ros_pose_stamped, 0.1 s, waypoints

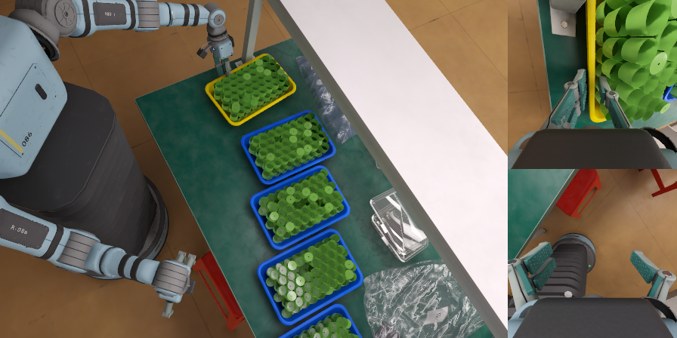R 454 -212 150, 0 0 -100, 0 -100 0, 120. L 357 532 40, 29 -21 -93, 74 -57 36, 20. Camera 547 -257 1219, 1 37 -93, 95 27 11
right_pose: {position: {x: 0.4543, y: -0.2117, z: 0.1503}, orientation: {x: 1.000, y: 0.000, z: 0.000, w: 0.000}}
right_gripper: {position: 0.1199}
left_pose: {position: {x: 0.3572, y: 0.5317, z: 0.0395}, orientation: {x: 0.882, y: 0.434, z: 0.084, w: 0.162}}
left_gripper: {position: 0.0202}

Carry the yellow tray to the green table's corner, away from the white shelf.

right_pose: {position: {x: 0.4540, y: -0.2119, z: 0.1505}, orientation: {x: 1.000, y: 0.000, z: 0.000, w: 0.000}}
left_pose: {position: {x: 0.3571, y: 0.5320, z: 0.0397}, orientation: {x: 0.882, y: 0.434, z: 0.085, w: 0.162}}
